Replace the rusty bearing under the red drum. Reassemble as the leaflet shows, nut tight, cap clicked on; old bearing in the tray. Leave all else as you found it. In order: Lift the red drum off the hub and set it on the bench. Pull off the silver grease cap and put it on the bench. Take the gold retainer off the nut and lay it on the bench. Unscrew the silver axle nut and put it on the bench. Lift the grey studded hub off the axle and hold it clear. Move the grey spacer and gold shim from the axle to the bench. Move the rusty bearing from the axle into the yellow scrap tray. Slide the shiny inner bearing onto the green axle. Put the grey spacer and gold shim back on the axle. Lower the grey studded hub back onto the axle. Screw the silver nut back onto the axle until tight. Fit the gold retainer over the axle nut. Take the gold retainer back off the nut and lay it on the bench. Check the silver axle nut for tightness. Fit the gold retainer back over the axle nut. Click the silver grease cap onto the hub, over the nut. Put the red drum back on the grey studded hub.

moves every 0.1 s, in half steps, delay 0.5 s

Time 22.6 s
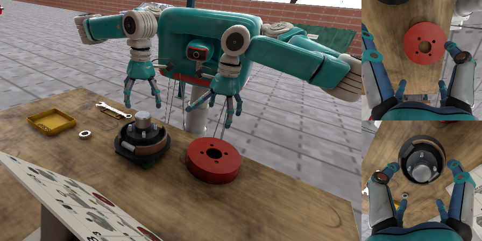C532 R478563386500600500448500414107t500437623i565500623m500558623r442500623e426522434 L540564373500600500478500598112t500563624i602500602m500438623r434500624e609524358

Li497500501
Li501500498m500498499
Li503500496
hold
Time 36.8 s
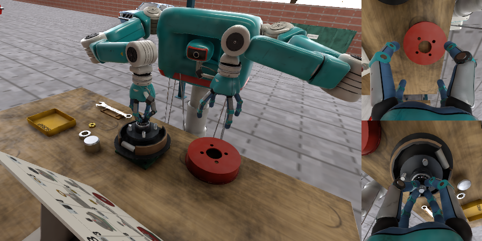C532 R479581386500600499407501536013t500486621i516500623m500513621r486500622e428538437 L540564373500600500478500598112t500562623i562500624m500437623r438500623e609524358

hold
R499496502502498501500
R499496502502496501500
R499496502502490501500
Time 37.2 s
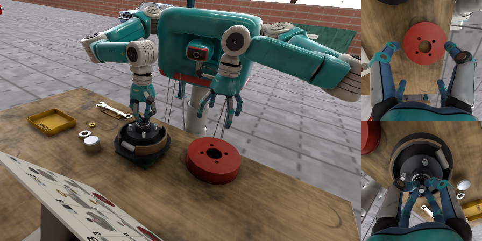C532 R479581386500600499407500536013t500486621i516500623m500513621r486500622e428538437 L540564373500600500478500598112t500562623i562500624m500437623r438500623e609524358

R501496503501482498500
R502496501501472498500
R502496501501460498500t500523484m501470476r531500476
R502496501502448501500
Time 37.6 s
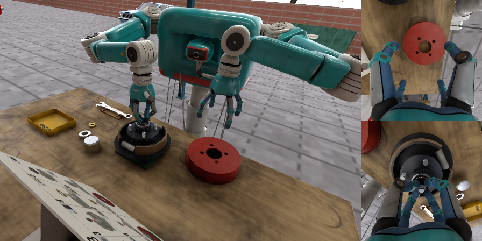C532 R479581386500600499406500533013t500486621i516500623m500513621r486500622e428538437 L541564373500600500478500598112t500562623i562500624m500437623r438500623e609524358

R503496502502436501500m501471477
R503496502501424498500t500525483m501472478e495482497
R507496505501414498500i464499471m501475480r530499477
R507498505503404499500i468499475m501475480r530499477
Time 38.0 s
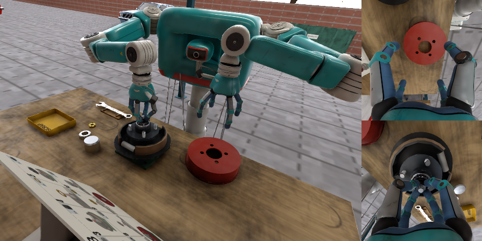C532 R478581386500600499401500515014t500485622i516500623m500512621r487500621e427537437 L540564373500600500478500598112t500562623i562500624m500437623r438500623e609524358

R505496506502394501500i468499475m501474480r530499477
R503496507500390500500i468498475m501474480r530498477
R503498507501390498500t500527482i468498475m501474480r530498477
R502498508502392501500i468498475m501475480r530498477
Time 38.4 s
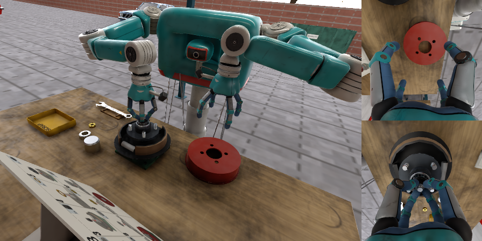C532 R478580386500600499410500456013t500483622i513500622m500510620r487500621e426534437 L540564373500600500478500598112t500562623i562500624m500437623r438500623e609524358

R499498509502392501500i468498475m501475480r530497477
R499498509502390501500i468497475m501475481r530497477e496480499
R498498510502398501500i468497475m501477483r529497477
R496498509502436501500i468497475m501477483r529497477
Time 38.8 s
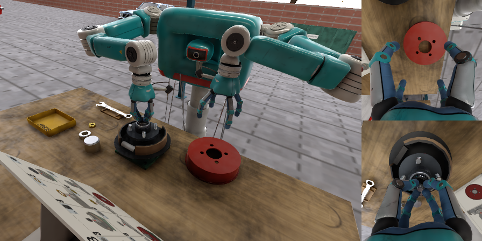C532 R479580385501600499470500405013t500483622i513500622m500510620r487500621e426531436 L540564373500600500478500598112t500562623i562500624m500437623r438500623e609524358

Ri468496475r529496477
Ri469496475m501477484r529496477
Rt500527481i469496475m501478484r529496477
R501496503500500500500i468496475r529496477
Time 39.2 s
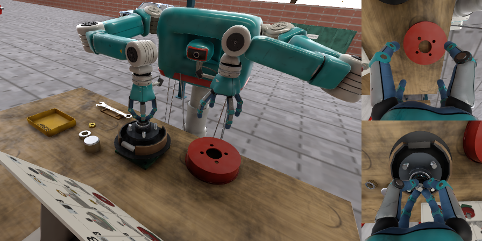C532 R480580385500600499543499410012t500483622i513500622m500509619r488500621e426527435 L541564373500600500478500598112t500562623i562500624m500437623r438500623e610523358

Ri468496475m500478485r529495477
Ri469495476r529495478
Ri469495476m500480486r529495478
R501496503500500500500t500528480i469495475r529495477
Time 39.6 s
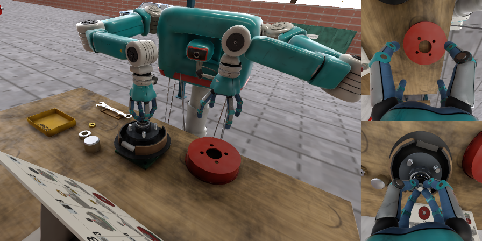C532 R480580385501600500546499411012t500483622i513500622m500508619r488500621e426527435 L541564373500600500478500598112t500562623i562500624m500437623r438500623e610524358

Ri469495476m500480487r529495477
Ri469494476m500481487r529494477
Ri469494476r529494477
Ri469494476m500481488r529494477
R499498504501472503500t500525484i474493482m500487493r524493483
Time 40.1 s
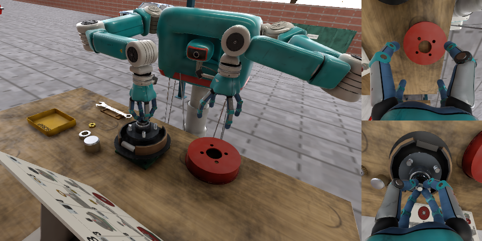C532 R480580385501600500547499412012t500483622i512500622m500508619r488500621e426527435 L540564373500600500478500598112t500562623i562500624m500437623r438500623e610524358

R494498508501428503500t500522486i478493485m500492496r521493486
R492498509502400501500t500521488i481492488m500495498r518492489
R493500507502390501500t500519489i483492490m500497499r516492490
R491500506499388502500t500518490i484492491m500498500r514492492
R491498503499388502500t500517491i485493492r513493492
R491498503501388503500t500516491i486493492r513493492
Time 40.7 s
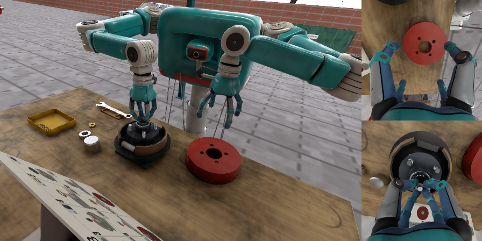C532 R480580385500600500560500420013t500483622i513500622m500508619r487500621e426526435 L540564373500600500478500598112t500562623i562500624m500437623r438500623e609524358

R492500502502388501500t500515492i486493492r513493493
R493500500500388500500t500514492i486494492r513494493e498486499
R496498499500388500500i487494493m500493496r513494493
R497498501499386502500t500512493i487494494m500492496r513494493
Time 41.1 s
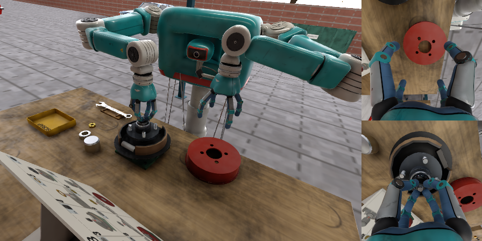C532 R480580386501600499599499488014t500483622i514500622m500511621r487500622e426525435 L541564373500600500478500598112t500562623i562500624m500437623r438500623e610524358

R498498499500386500500i488494494r514494493
R498498499498388499500i488495494r514494493
R497498501498390499500t500511494i489497494r513496493
R497498501499388502500t500505497i494497497m500496498r506497497
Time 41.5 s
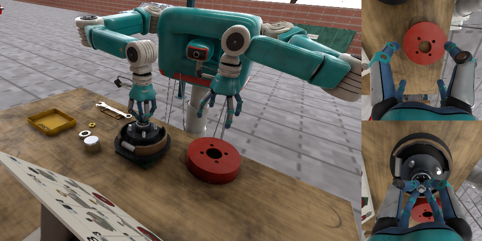C532 R479580386500600500576499565015t500486621i514500622m500514623r486500622e425522435 L540564373500600500478500598112t500562623i562500624m500437623r438500623e610523358

R500498500499388502500t500499500i501500500m500501500r501500500
R500498500500446500500t500499500i502500500m500502500r499500500e502490497
R500498500500536500500t500498500i503500500m500503500r498500500
R500498500500592500500t500497500i504500500m500504500r497500500
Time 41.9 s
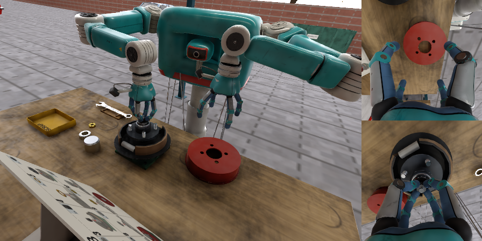C532 R479580386501600500503500600015t500486621i514500622m500514622r485500622e425521435 L540564373500600500478500598112t500562623i562500624m500437623r438500623e610523358

R501498503500608500500t500494500i507500500m500507500r495500499
R501498503500610500500t500495501i507500501r494500500
R502498501499610502500t500496501m500505501
R502498501499610502500i503500501r497500501
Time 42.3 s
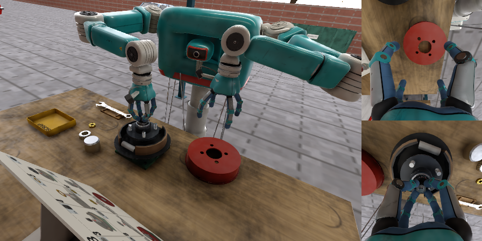C532 R479580386500600500453500588019t500484622i515500622m500516623r483500623e425519434 L540564373500600500478500598112t500562623i562500624m500437623r438500623e609524358

R502496501500610500500t500498501e499504502
R501496503500610500500
R501498503500612500500i501500500
R503498502500612500500
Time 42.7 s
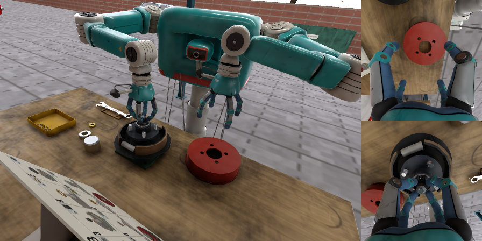C532 R479581386500600500539500592031t500478622i522500623m500523623r477500622e425522435 L540564373500600500478500598112t500562623i562500624m500437623r438500623e609524358

R502496501499610502500
R500498500499610502500
R501498503500610500500e498506503
R501498503500610500500
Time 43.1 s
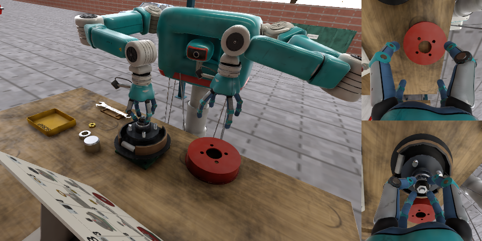C532 R479580386500600500590500543034t500476623i523500623m500524623r476500623e425523435 L540564373500600500478500598112t500562623i562500624m500437623r438500623e609524358

R502496501500610500500
R502498501500610500500
R500498500499610502500
R501498503499612502500
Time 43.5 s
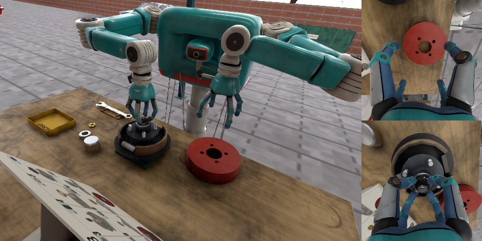C532 R479581386500600500589500454035t500476623i524500623m500524623r476500623e425525435 L540564373500600500478500598112t500562623i562500624m500437623r438500623e609524358

R501496503500612500500
R501496503500610500500e501510503
R502498501500610500500
R502498501497610501500
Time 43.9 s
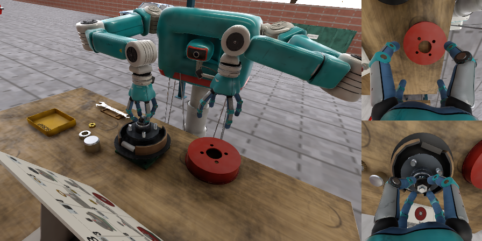C532 R479581386500600500536500407035t500476623i524500623m500524623r476500623e426528436 L540564373500600500478500598112t500562623i562500624m500437623r438500623e610524358

R502498501499610502500
R501496503500610500500
R502496501500610500500t500501500i499500500m500499500e503514502
R501498503499610502500t500509500i491500500m500490500r509500500
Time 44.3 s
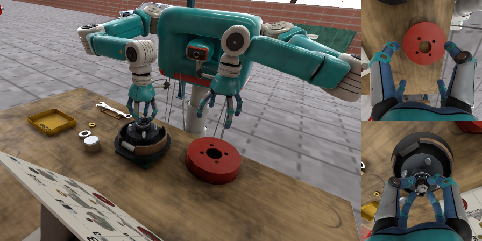C532 R479580386500600500456500410035t500476623i524500623m500524623r476500623e426531436 L540564373500600500478500598112t500562623i562500624m500437623r438500623e610523358

R502498501499610502500t500512500i488500500m500488500r512500500
R502498501500582500500t500505499i495500499m500496499r505500499
R502498501500538500500t500505498i492500497m500492497r507500497
R499496502500510500500t500508496i488500494m500488494r511500494
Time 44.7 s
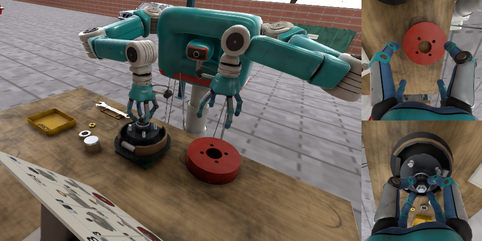C532 R479580386500600500402500481034t500476623i524500623m500524623r476500623e427534437 L540564373500600500478500598112t500562623i562500624m500437623r438500623e610523358

Rt500511494i484500491m500484491r516500491
Rr515500492
Ri486500493m500487493
hold
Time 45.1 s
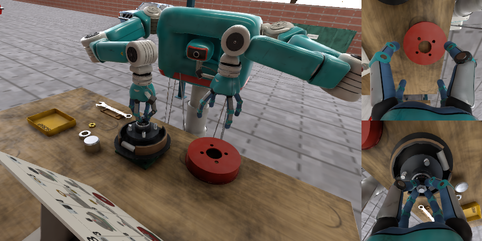C532 R479580386500600500407500536018t500484623i517500623m500516623r483500623e428538437 L540564373500600500478500598112t500562623i562500624m500437623r438500623e610523358

hold
Ri487500493
hold
hold
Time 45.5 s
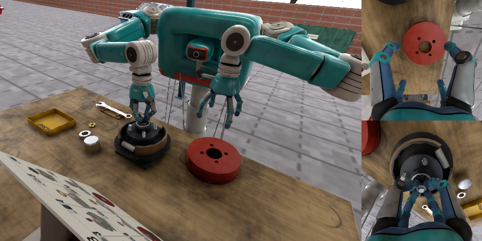C532 R479580386500600500407500538014t500485622i514500622m500513622r485500622e428538437 L540564373500600500478500598112t500562623i562500624m500437623r438500623e610523358

R499494502500454500500
R499494502500410500500e492478497
R501494503500392500500
R501494503500390500500
R499494502500390500500
R499494502500390500500
R499494502500390500500
R499494502500390500500
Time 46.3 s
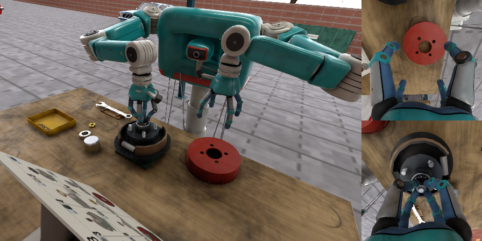C532 R479580386500600500401500486014t500485622i514500622m500513622r485500622e427534437 L540564373500600500478500598112t500562623i562500624m500437623r438500623e610524358

R498494503500390500500e494478498
R498494503500390500500
R498494503500390500500
R498494503500390500500i486499493m499488494r514499493
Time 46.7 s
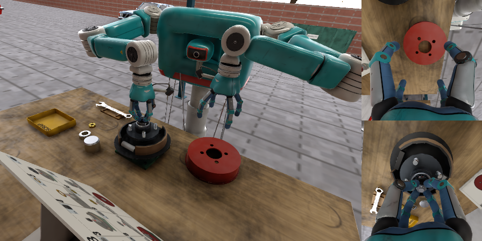C532 R479580386500600500443500418014t500485622i515500622m500513622r485500622e426531436 L540564373500600500478500598112t500562623i562500624m500437623r438500623e609523358

R498494503502392501500i486499493r514499493
R496496502502392501500i486499492m499487493r514499493
R496496502500390500500i486499492r514499493
R496496502500390500500i486499492r514499493
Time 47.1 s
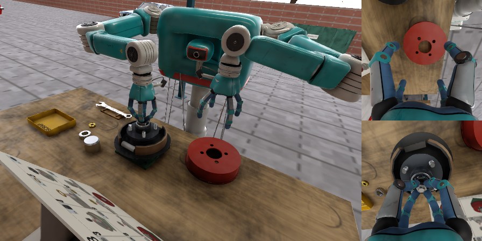C532 R479580386500600499531499405014t500485622i515500622m500513622r485500622e426528436 L540564373500600500478500598112t500562623i562500624m500437623r438500623e609524358

R496496502500390500500i486499493r514499493
R497496501500392500500i486499493r514499493e499484497
R497496501499390502500i486499493r514499493
R497496501499390502500i486499493r514499493
